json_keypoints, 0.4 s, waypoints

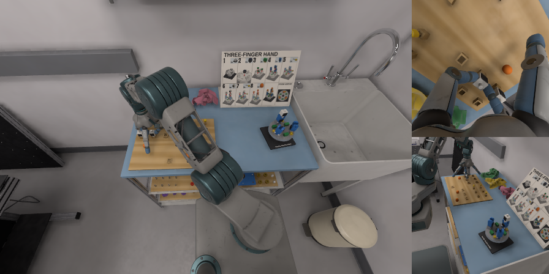R 499 418 54, 1 0 -100, 0 100 0, 20, tips 0 -19 156, 117 0 144, 0 20 157, -118 0 144. Base. Head -2 57. Camera 10 161 731, 55 -2 -83, -3 -100 0
{"arm": {"points": [497.7, 417.7, 173.7, 498.6, 397.9, 53.7, 498.7, 437.7, 53.7], "thumb": [0.0, -19.0, 156.0], "index": [117.4, 0.0, 143.7], "middle": [0.0, 19.8, 156.7], "ring": [-117.6, 0.0, 143.8]}, "base": [0.0, 0.0, 0.000], "head": [-0.033, 0.987]}

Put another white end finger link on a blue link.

{"arm": {"points": [498.7, 413.2, 198.8, 499.5, 400.5, 78.8, 499.8, 425.8, 78.8], "thumb": [0.0, -2.0, 147.0], "index": [106.3, 0.0, 151.5], "middle": [0.0, -9.2, 138.7], "ring": [-106.2, 0.0, 152.1]}, "base": [0.1, 0.0, 0.000], "head": [-0.036, 0.985]}
